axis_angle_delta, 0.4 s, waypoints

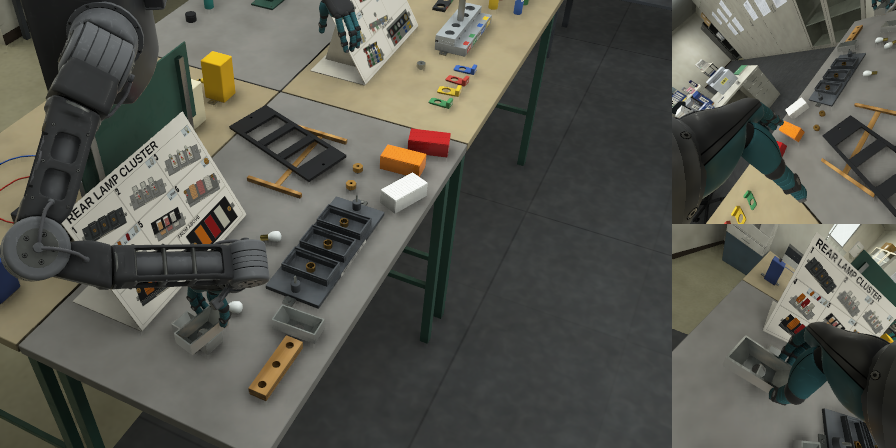R 181 -365 116, 0 1 -100, -75 66 1, 43, tips 15 15 125, 24 73 126, 6 73 126, -10 41 57. L 465 399 297, 0 0 -100, -53 85 0, 96, tips 15 12 123, 21 -106 124, 4 -106 125, -13 -107 122. Base. Camera 381 -1402 1280, 3 74 -67, 100 -5 0

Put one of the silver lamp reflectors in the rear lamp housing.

right position: 9.1 4.1 0.3; rotation: 0.00 0.02 -1.00 15.8; gripper: 2.8; thumb: 0.2 2.2 -0.4; index: -0.1 -1.1 -0.2; middle: 0.0 -1.2 -0.3; ring: 0.0 0.1 -0.1
left position: 0.0 0.0 0.0
base: 0.0 0.0 0.0
